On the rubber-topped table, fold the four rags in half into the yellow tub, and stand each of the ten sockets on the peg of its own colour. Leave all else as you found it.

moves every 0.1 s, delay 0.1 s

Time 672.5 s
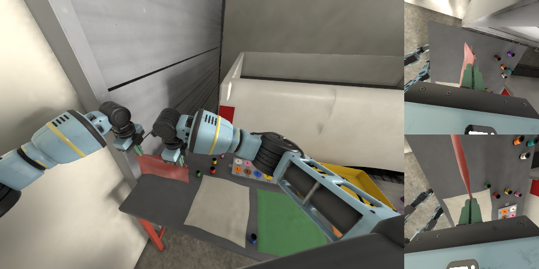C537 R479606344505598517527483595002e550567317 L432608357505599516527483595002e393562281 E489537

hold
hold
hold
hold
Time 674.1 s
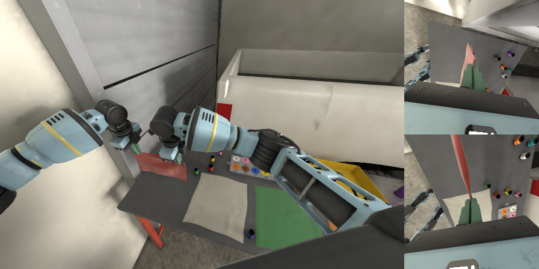C539 R475606343504598517523483596002e546566319 L428607354504599517524483596002e391561277 E487539

E394578
E385585
L500500500501500500500 E395578
E423557
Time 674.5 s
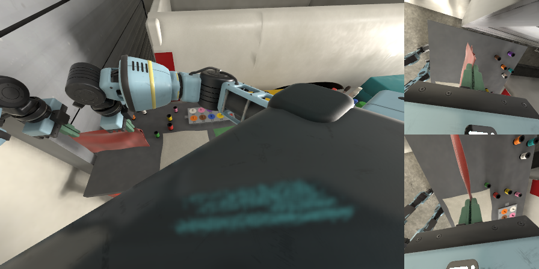C557 R429600325497598517480483597002e504560334 L381601315496599517481483597002e381555230 E462557

hold
hold
hold
hold
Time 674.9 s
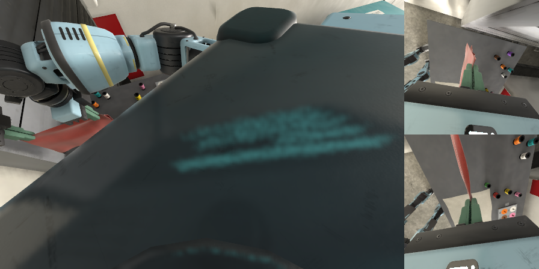C566 R412597311494598516461483591002e483558335 L367598292493598516462482591002e384553208 E450566

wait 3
E499493
E495471
E490440
E485412
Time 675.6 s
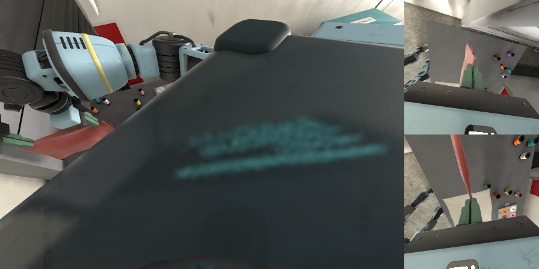C562 R411598309493598516460483590002e482559333 L366599289493598516460482590002e384554205 E449562

E484402
E486413
E490442
hold
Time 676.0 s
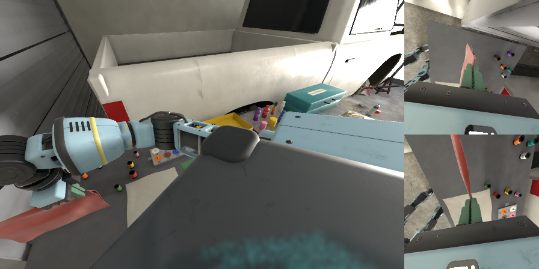C540 R406605298492598515454483587002e475566327 L363607275492598516455482587002e386561192 E446540

hold
hold
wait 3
E502500
E515501
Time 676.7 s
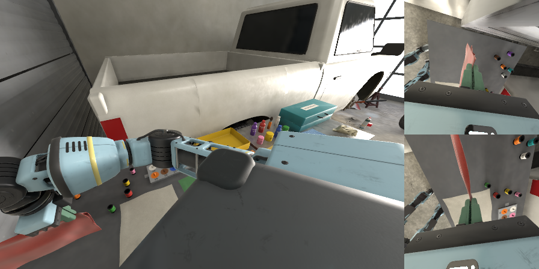C536 R405607296492598515453483587002e474567326 L363608272491598516453482587002e387562190 E445536

E542503
E576506
E607508
E627509
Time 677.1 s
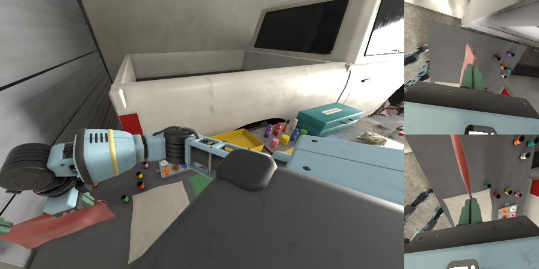C537 R416606309494598516466483593002e489567329 L371608292494598517467482593002e382562207 E453537

E634510
E627509
E606508
E572505
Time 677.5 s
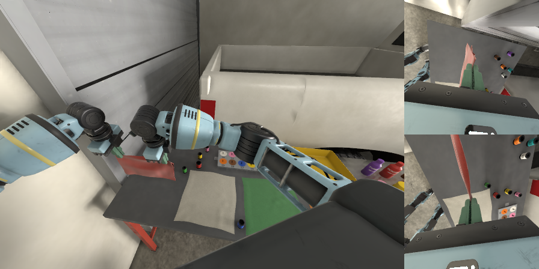C539 R472606342504598517521483596002e544566320 L424607352504598517521482596002e389561274 E486539

hold
hold
hold
hold
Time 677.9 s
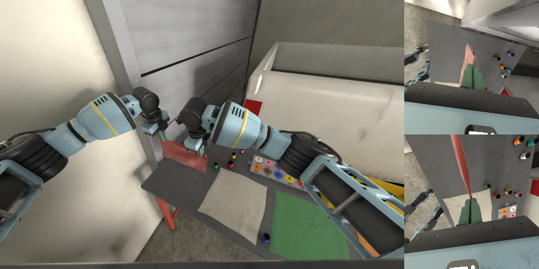C540 R500605346508598515544483588002e565566307 L457607367508598516544482588002e403561300 E500540

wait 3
B500499499
B499496496
B499492492
B499488488
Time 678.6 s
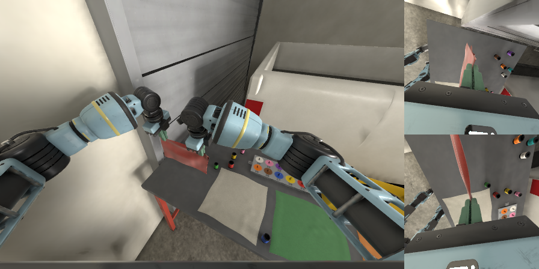C540 R501605346508598515544483588002e566566307 L457607367508598516544482588002e404561300 E500540

B498483485
B498479481
B497476477
B497473474
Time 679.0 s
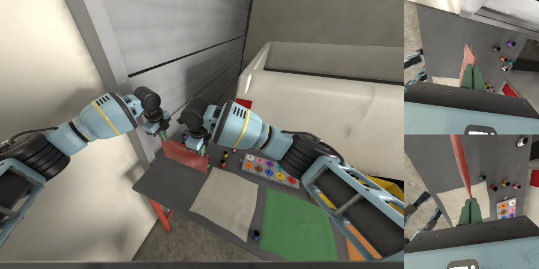C540 R501605346508598515544483588002e565566307 L457607367508598516544482588002e404561300 E500540

B496470472
B496468470
B496466467
B495464466
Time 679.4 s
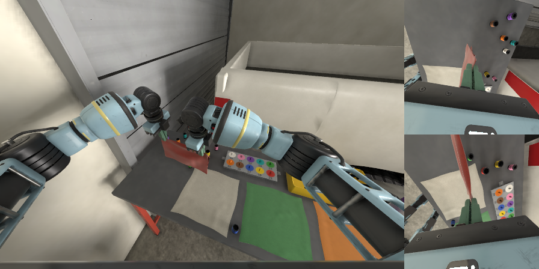C540 R501605346508598515544483588002e565566307 L457607367508598516544482588002e404561300 E500540

B495463465
B495463465
B495463464
B495464465
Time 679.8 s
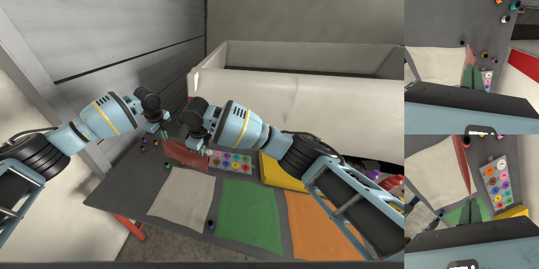C540 R501605346508598515544483588002e565566307 L457607367508598516544482588002e404561300 E500540

B496465466
B496466467
B496467469
B496470472
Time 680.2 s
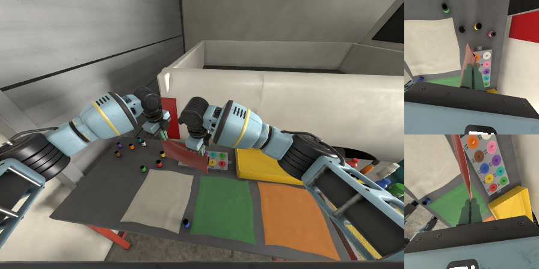C540 R501605346508598515544483588002e565566307 L457607367508598516544482588002e404561300 E500540

B497473474
B497476477
B498480481
B498483484
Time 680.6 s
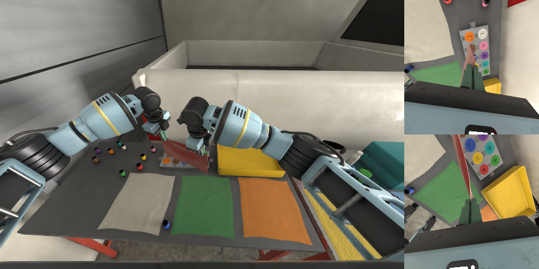C540 R501605346508598515544483588002e565566307 L457607367508598516544482588002e404561300 E500540

B499487488
B499491492
B499496496
hold
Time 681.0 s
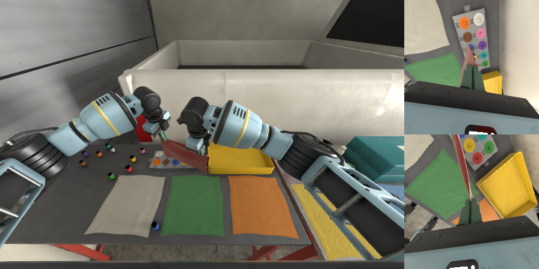C540 R501605346508598515544483588002e565566307 L457607367508598516544482588002e403561300 E500540

hold
hold
hold
hold
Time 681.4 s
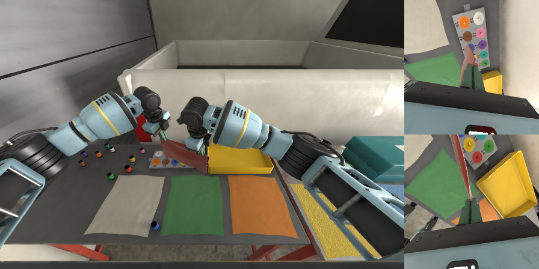C540 R501605346508598515544483588002e565566307 L457607367508598516544482588002e404561300 E500540

hold
hold
hold
hold
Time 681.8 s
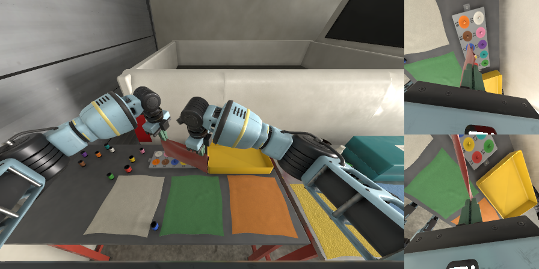C540 R501605346508598515544483588002e565566307 L457607367508598516544482588002e404561300 E500540

hold
hold
hold
hold
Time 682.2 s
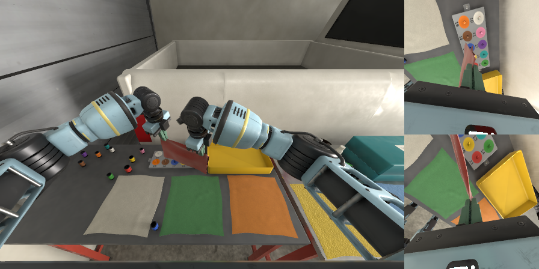C540 R501605346508598515544483588002e565566307 L457607367508598516544482588002e404561300 E500540

hold
hold
hold
hold
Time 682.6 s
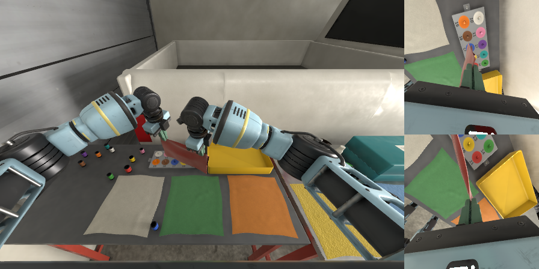C540 R501605346508598515544483588002e565566307 L457607367508598516544482588002e404561300 E500540

hold
hold
hold
hold
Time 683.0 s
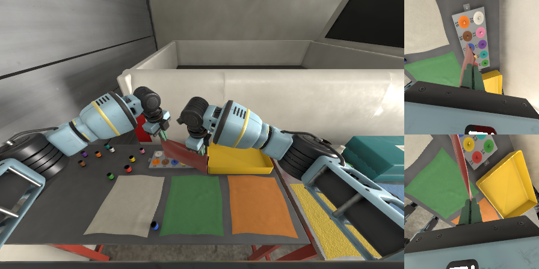C540 R501605346508598515544483588002e565566307 L457607367508598516544482588002e404561300 E500540

hold
hold
B502495500
B506487500
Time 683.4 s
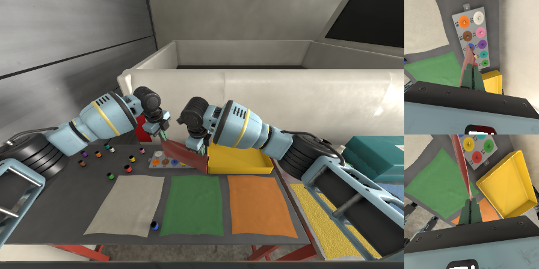C540 R501605346508598515544483588002e565566307 L457607367508598516544482588002e404561300 E500540

B510479500
B512474500
B512473501
B510477501
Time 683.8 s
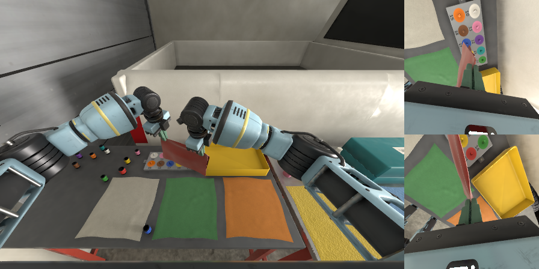C540 R501605346508598515544483588002e565566307 L457607367508598516544482588002e404561300 E500540

B507484500
B504493500
hold
B500500500
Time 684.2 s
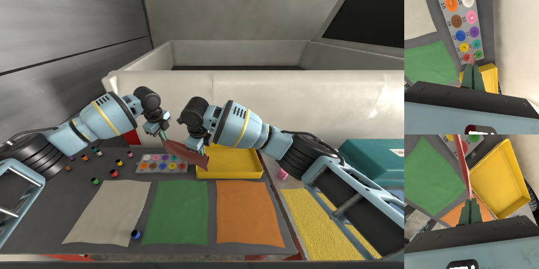C540 R500605346508599515544483588002e564566307 L457607367508598516544482588002e403561300 E500540

B500499500
B501497500
B502496500
B502495500
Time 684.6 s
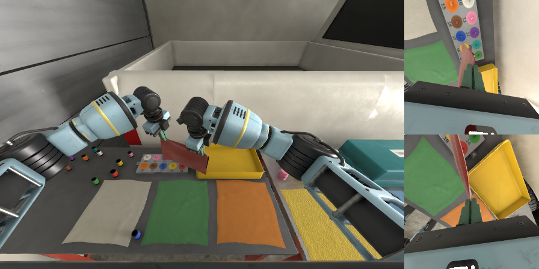C540 R501605346508598515544483588002e565566307 L457607368508598516544482588002e404561300 E500540

B502495500
B503494500
B503493500
B503493500
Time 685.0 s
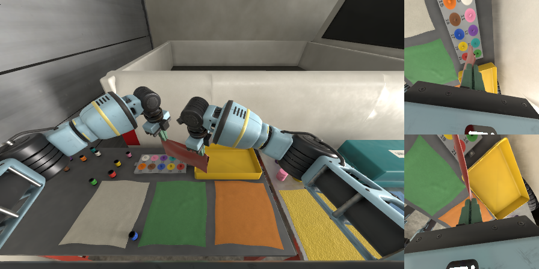C540 R501605346508598515544483588002e565566307 L457607367508598516544482588002e404561300 E500540

B503493500
B504492500
B504491500
B504491501
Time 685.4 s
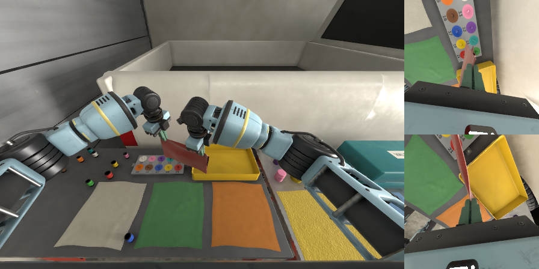C540 R501605346508598515544483588002e566566307 L457607367508598516544482588002e404561301 E500540

B504491501
B504491500
B505490500
B505490500
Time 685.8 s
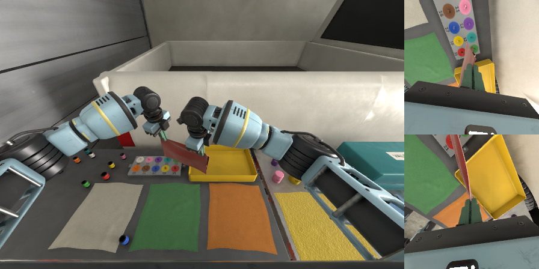C540 R501605346508598515544483588002e565566307 L457607367508598516544482588002e404561300 E500540

B504490500
B504491500
B504491500
B504491500
